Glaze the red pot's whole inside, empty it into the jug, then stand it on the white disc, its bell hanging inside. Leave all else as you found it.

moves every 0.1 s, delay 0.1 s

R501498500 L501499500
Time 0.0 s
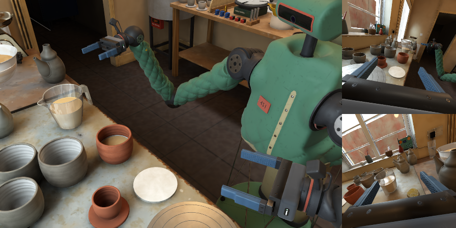C536 R421610507432507428428510569110e504713593 L531606353413507549550502587110e647705306

R501496500 L501497500
R501491500e499492499 L501491500e499493500
R502483500e500485499 L502483500e499485501
R502475501e499478499 L502476501e498478500
R502471501e496474500 L502472501e496475497
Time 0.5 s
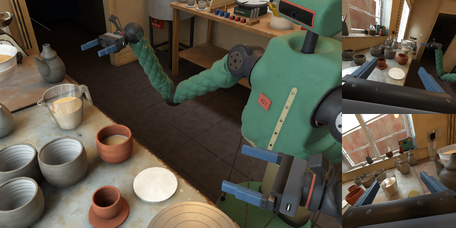C536 R421605507431507428428510569110e504710593 L531601353413507549550502587110e647701306

R501474500e497476500 L501474500e497477498
R501476500e498477500 L501476500e498478500
R501480500e500480499 L501480500e499481501
R501477500e499479499 L501478500e499480500
R501478500e500479499 L502478500e499480501
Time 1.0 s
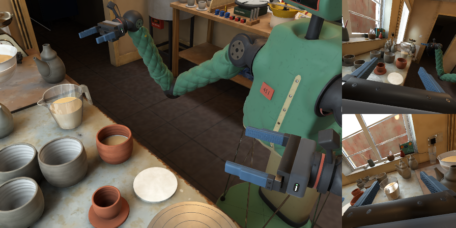C536 R421591507431507428428510569110e503695593 L531587353413507549550502587110e646687305

R502478500e500479499 L502478500e499480501
R502479501e501480499 L501479500e499481502
R501483501e503483497 L501484500e501485505
R501491500e503491497 L501492500e501493504
hold
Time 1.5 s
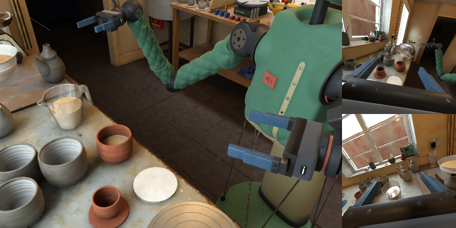C536 R421583507432507428428510569110e504686593 L531579353413507549550502587110e647678307

hold
hold
hold
hold
B495498498
B484493495
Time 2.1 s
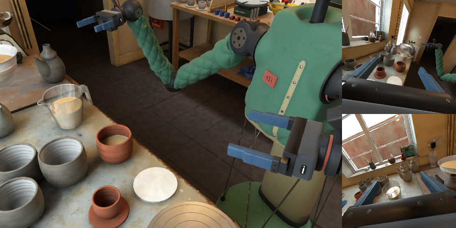C536 R421583507431507428428510569110e504687593 L531579353413507549550502587110e647678307

B471487492
L505495506 B459483489
B449479486
B446477484
B443475483
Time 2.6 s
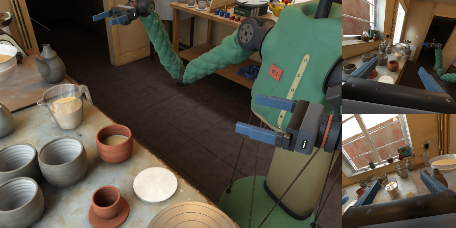C536 R434583528429507430430509571110e520687611 L539578371415507552552502585110e653678320

B445476484
B451479486
B459483488
B472489491
B485494495
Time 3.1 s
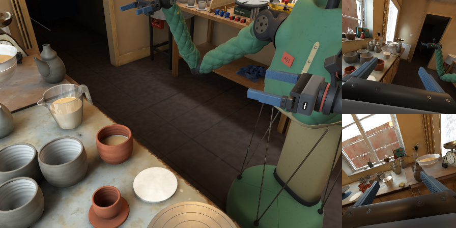C536 R456583563425507434435510575110e547686641 L551578401418507557557502582110e663678344

hold
hold
hold
hold
hold
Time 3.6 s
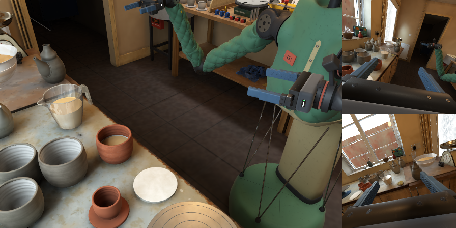C536 R457584565425508434435510575110e548687643 L551579402418507557558502582110e663678345

hold
hold
R501499496502500500500 L499498499500499499500
R501498492504500501500 L497496498
R502497486507499502500 L493493496500497497500
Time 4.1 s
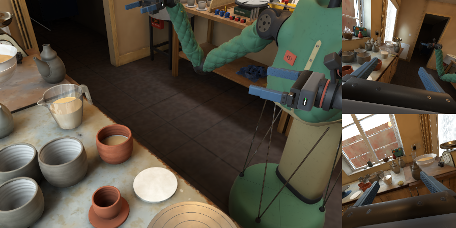C536 R457583565425508434435509576110e548686643 L552579402418508557557502582110e663677344

R501498480510498502500 L488491494500496496500
R501498474513498502500 L482489492499494494500
R500499468516498503500 L477490490499492493500
R501499467516497503500 L474492488499491492500
R501500467515496503500 L471495487500491491500
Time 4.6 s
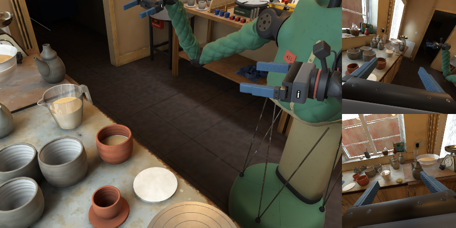C536 R457583553426518435433491574110e541674649 L543575399415515550550498587110e658665336

R501501469514496502500 L470499486500490491500
R501501470513496502500 L466503485499489491500e473480493
R501501472512496502500 L464507484499488491500e469484497
R501502473511496502500 L462512484499487490500e469489499
R502502473511496502500 L460518483499486490500
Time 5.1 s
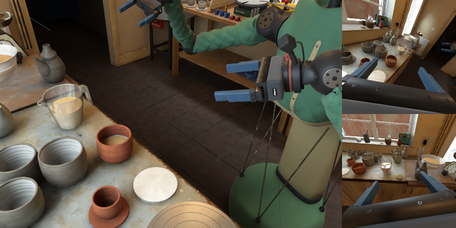C536 R456584537429532437429471565110e530656652 L525576391411530533533492594110e647652331

R502502473511495502500 L460522483499487491500
R502503472511495502500 L461526483500487491500
R502503471511495502500 L463528483500486491500
R502504468512494502500 L467528485499487492500
R501505466513494502500 L474523488499490494500
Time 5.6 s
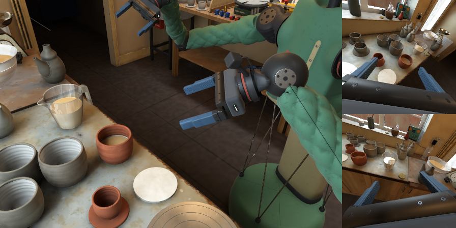C536 R456587522433542439426456551110e518648645 L504589383412547512507489599110e632649333

R501506463513493502500 L483516492500493496500
R502506460514492502500 L490510495500496498500
R502507459515492502500 L497504498499498499500
R502508457515491502500
R501510455515490502500e475495452
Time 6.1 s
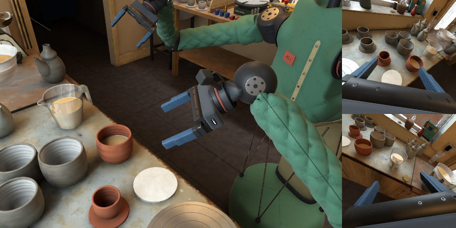C536 R455591502439555443423443528110e503642627 L494597379415553501495490599110e626650335

R501512454516489502500
R501512453516489501500
R501512454516488501500
R501513452516487501500
R501514452516486501500
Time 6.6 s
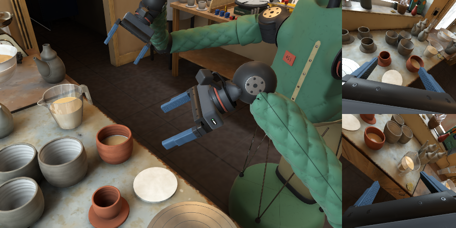C536 R455599475449571451422438491110e489635599 L494597378415553501495491599110e626649335

R501514452515486500500
R501514453514486500460e489491450
R501514453514485500460e491491449
R501515455515484499460e493490450
R501513457514484499460
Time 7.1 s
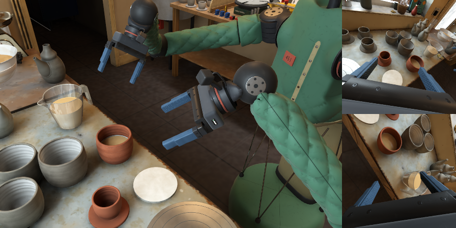C536 R455607451460582460428445458102e484629578 L495597378415553501495491599110e626650335

R502514457513483499466
R501513459512483498500
R501513462512483497500
R501513463512482497500
R502512464511481497500e504490453
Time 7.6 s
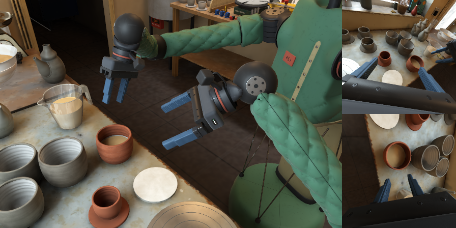C536 R455616426476593473447464423046e482620551 L495597378415553501495491599110e626649335

R502512466510481496500e505487456
R502511469510482496500e504476461
R501509471510481495500e506475460
R502508475508481495500
R502507480507484495500
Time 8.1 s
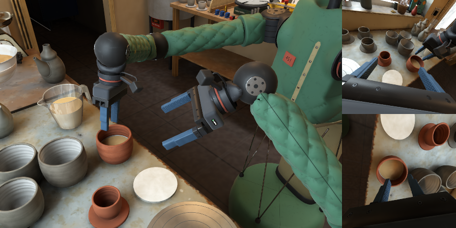C536 R455623408492599486476484404046e485609531 L495597378415553501495491599110e626649335

R502505486506487496500e508488470
R501502491503490497500e505484481
R501500496502494498500e504488485
Re503494489
R501498500500499500500
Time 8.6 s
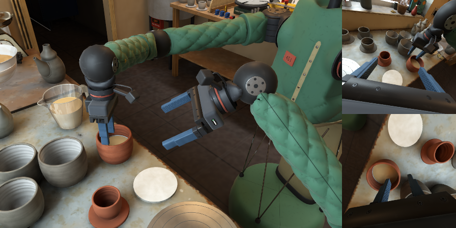C536 R455626402500600493494493400046e486603524 L495597378415553501495491599110e626649335

R500498501
hold
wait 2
R501498502 L501497502
R502497504 L501496503
hold
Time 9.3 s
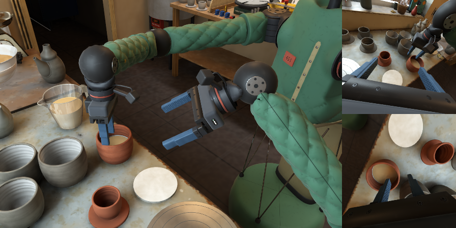C536 R455626401500600493494493400046e486603524 L495597378415553501495491599110e626649335

L501498503
hold
hold
R500505501
R500512501
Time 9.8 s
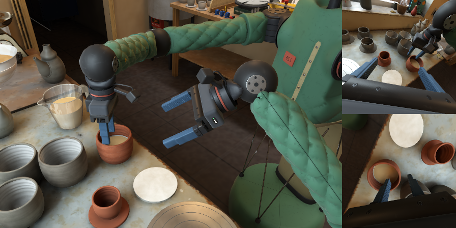C536 R455625402500600493494493400046e486603525 L495597379415553501495491599110e625649335

R500523502
R500528501500501500500
R500528500
R501523500
R501516501
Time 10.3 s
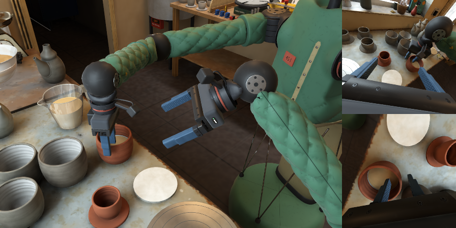C536 R455637402500600493493493400046e486609526 L495597379415553501495491599110e625649335

R501510501
R501504501
hold
hold
R500498501499500500460
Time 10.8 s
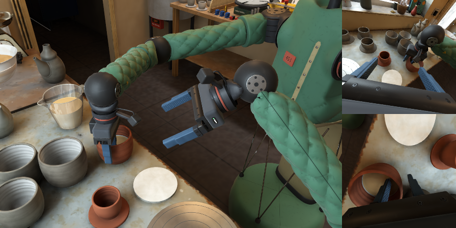C536 R455643402500600493493493400046e486612526 L495596379415553501495491599110e625649335

R501498501499500500460
R501498502500500500460
R501498501500500500467
hold
hold
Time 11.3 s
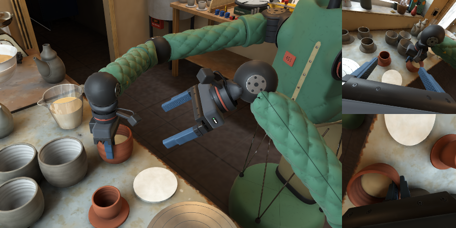C536 R455643402500600493493493400008e486612526 L495597379415553501495491599110e625649335

hold
hold
hold
hold
hold
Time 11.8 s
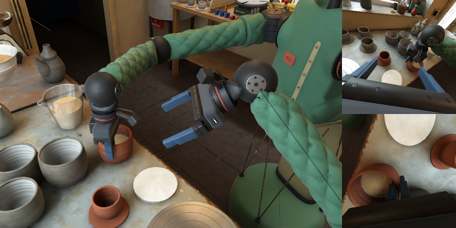C536 R455643402500600493493493400008e486612526 L495597379415553501495491599110e625649335

hold
hold
hold
hold
hold
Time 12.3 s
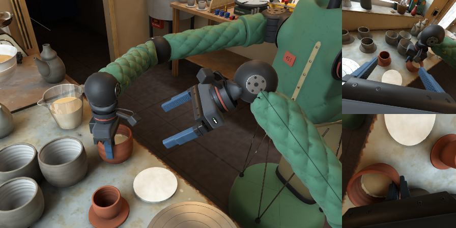C536 R455643402500600493493493400008e486612526 L495597379415553501495491599110e625649335

R500494501 L497501500500499500486
R500488502 L493506498500497499500
R499477503 L486514495500494497500
R498467504e503488489 L480522493499491495500
R494458506501501500500 L473531490499488494500
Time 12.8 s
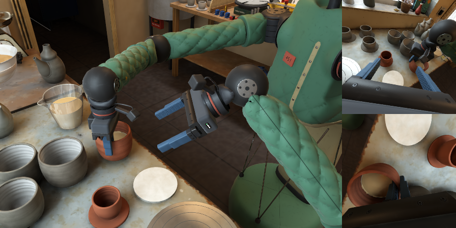C536 R454638402500600492493492401008e486610526 L490601377417555496489491599096e623650336

R490456509501503500500 L469538487499486493500
R482456514501506500500 L468542486499485493500
R475456519501509500500 L469543487498485493500
R466458525501513500500 L473540489498485494500
R462465527500515501500 L480532491498487495500
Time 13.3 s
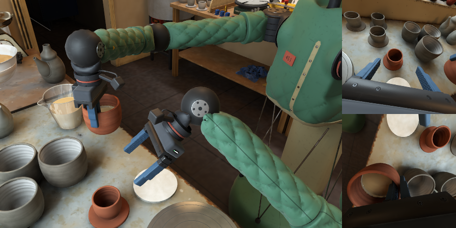C536 R445616408499600493483493402008e485598527 L474623369428565475464496593096e612654342

R460472529500515501500 L487523493498491496500
R464479527501514502500 L493512497499495498500
R468484524502512504500 L498505499499497499500
R475487520502509506500
R484492514501506506500
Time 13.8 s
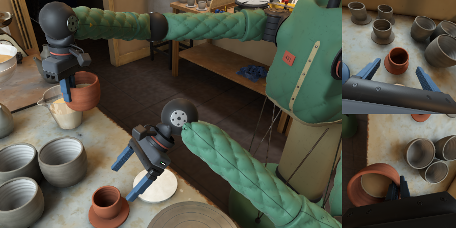C536 R426606421493600494460492409008e484589532 L468633366435568465452500588096e607656346

R491493509501504504500
R497495505501502502500
hold
hold
hold
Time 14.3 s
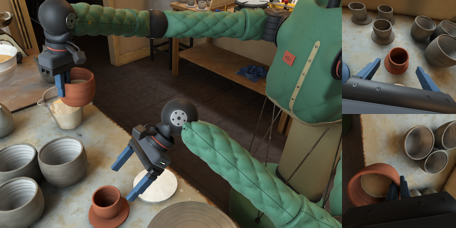C536 R422604424487599495456490411008e484587535 L468633367435568465452500588096e607656346

R497496505501501501500e503505488
R492494508501503504500e503503494
R486492513501505509500
R481490517502506513500
R478489520502507516500
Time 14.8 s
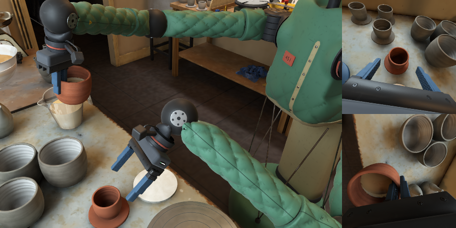C536 R416603428475597497452485414008e483586539 L468633367435568465452500588096e607656346

R477489520502507519500
R478490520502506520500
R480490519502505520500 L500498501
R479491519502505520500
R480491519501504519500
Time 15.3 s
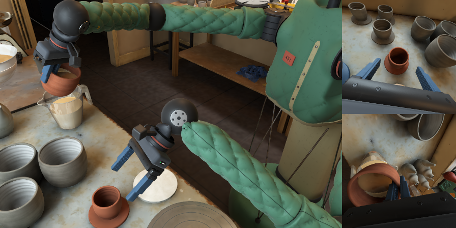C536 R403599438442581504451469418008e481583551 L468633367435568465452500588096e607656346

R479492521500503520500
R478491523497503520500
R480490520491501517500
R485489514484500513500
R493489506475499508500
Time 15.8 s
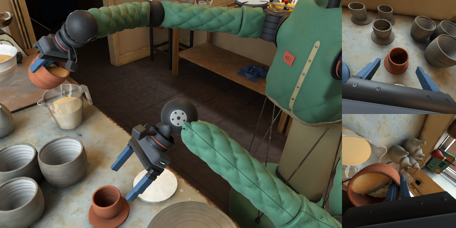C536 R393596447420560500461448424008e481585562 L468633367435568465452500588096e607656346

R500489499469498503500e499535522
R503489497467497498500e499536518
R503491497466498494500e501535516
R502493499466499489500e502532514
R503497500468499486500
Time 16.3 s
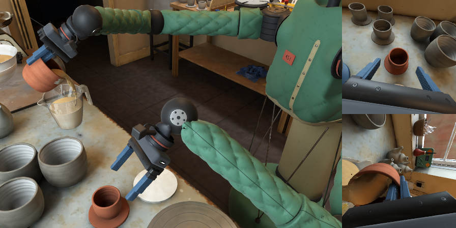C536 R392592446421551465461415465008e480599577 L468633367435568465452500588096e607655346

R503499500469499483500
R504500500470499480500
R504503502471500478500
R504505503473501475500
R505508503475502472500
